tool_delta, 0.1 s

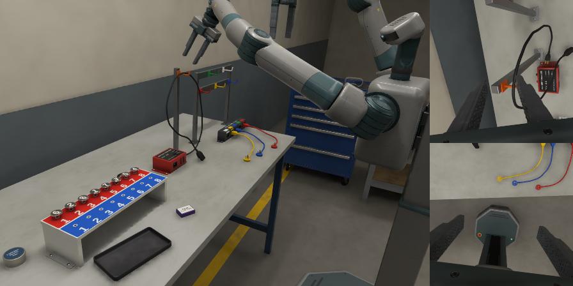R 275 72 1407, 0 100 0, 61 0 79, 128. L -98 189 1477, -44 87 23, 77 50 -40, 50. Camera 662, 2 37 93, 100 -5 0

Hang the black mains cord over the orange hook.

R500500500500500500500 L500521448500500500501
